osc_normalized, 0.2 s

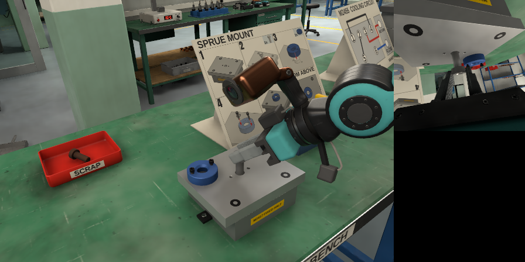R 687 74 117, 80 9 -60, -12 99 0, 27. Camera 457 479 422, 56 -68 -48, -79 -60 -7

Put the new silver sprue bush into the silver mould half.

[-0.002, 0.001, -0.032, 0.000, 0.000, 0.000, 1.00]
